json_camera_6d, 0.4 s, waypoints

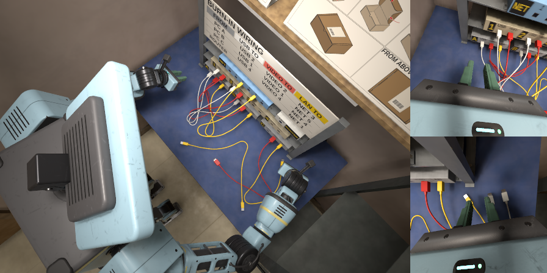R 380 142 1096, 28 -13 95, 81 56 -16, 28. L -105 -266 1099, 54 -25 80, 65 73 -21, 24. Base. Camera 1166, 0 -28 -96
{"right": {"position": [0.380, 0.142, 1.096], "rotation": [0.513, -0.815, -0.268, 0.810, 0.563, -0.164], "gripper": 0.028}, "left": {"position": [-0.105, -0.266, 1.099], "rotation": [0.537, -0.632, -0.559, 0.648, 0.733, -0.207], "gripper": 0.024}, "base": [0.000, 0.000, 0.000]}

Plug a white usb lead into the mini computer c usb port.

{"right": {"position": [0.406, 0.180, 1.120], "rotation": [0.456, -0.850, -0.264, 0.851, 0.504, -0.151], "gripper": 0.028}, "left": {"position": [-0.105, -0.266, 1.099], "rotation": [0.533, -0.636, -0.557, 0.648, 0.731, -0.214], "gripper": 0.024}, "base": [-0.001, 0.000, 0.000]}
